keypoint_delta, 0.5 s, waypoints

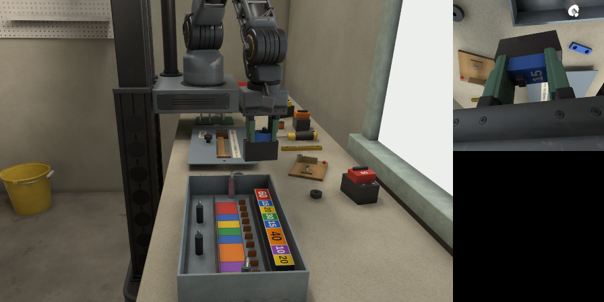R 80 252 743, 0 100 1, -99 0 -16, 37. Base. Camera 404, 0 37 93, 100 -1 0

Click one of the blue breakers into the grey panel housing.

R437500386491501492508500506 B500500500
